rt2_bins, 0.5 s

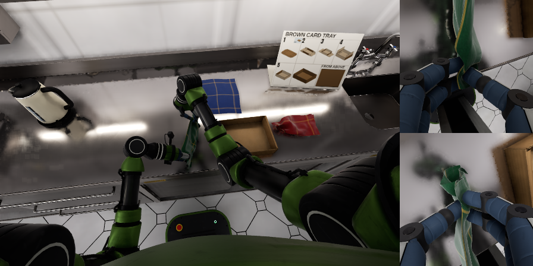R 588 -49 106, -11 -31 -94, -32 -89 33, 0, tips 0 -8 145, 12 5 144, -12 5 145. L 395 21 105, 17 -40 -90, -32 -89 33, 0, tips 0 4 143, 12 -8 146, -12 -7 148. Base. Camera 98 -9 847, 48 -7 -88, -15 -99 0

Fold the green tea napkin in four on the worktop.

0 138 157 107 128 128 128 255 128 128 128 128 128 128 128 128 128 139 158 106 135 144 122 255 128 128 128 128 128 128 128 128 128 128 128 128
